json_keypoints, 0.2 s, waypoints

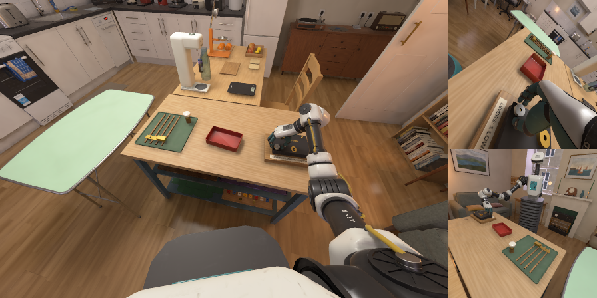R 535 -350 839, 0 -1 -100, 39 92 -1, 33, tips 15 23 124, 24 71 126, 7 70 125, -10 41 60, -22 41 54. Base. Head -8 49. Camera 93 -15 1425, 61 -8 -79, -13 -99 0
{"arm": {"points": [535.2, -349.4, 958.7, 525.0, -374.5, 838.8, 545.3, -325.8, 838.5], "thumb": [15.3, 22.6, 124.4], "index": [23.6, 70.6, 125.7], "middle": [6.5, 70.0, 125.3], "ring": [-10.1, 40.7, 60.3], "little": [-22.1, 40.9, 54.4]}, "base": [0.0, 0.0, 0.000], "head": [-0.133, 0.854]}

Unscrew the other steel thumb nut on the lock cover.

{"arm": {"points": [534.2, -349.6, 958.9, 513.4, -366.3, 838.9, 554.5, -332.9, 838.8], "thumb": [14.8, 22.6, 124.5], "index": [23.5, 70.8, 125.7], "middle": [6.5, 69.7, 125.0], "ring": [-10.4, 40.8, 61.6], "little": [-21.6, 39.7, 57.8]}, "base": [0.1, -0.4, 0.000]}
